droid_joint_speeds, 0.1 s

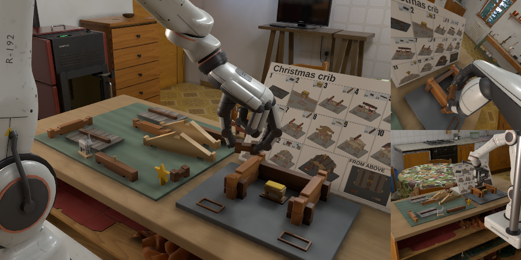R joints -5 6 116 -61 62 81, 579 -71 143, 1 1 -100, 40 -92 -1, 44, tips 22 33 176, 33 101 178, 9 96 177, -14 61 79, -31 60 73. Torso joints 474. Base. Camera -101 -455 502, 72 57 -39, 62 -78 1

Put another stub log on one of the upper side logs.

[0.44, 0.04, -0.01, 0.00, -0.01, 0.11, 0.79, 0.000, 0.000, 0.000, 0.000, 0.000, 0.000, 0.000, 0.000, 0.000, 0.000, 0.000, 0.000, 0.000, 0.000, 0.000, 0.000, 0.000, 0.000, 0.00]
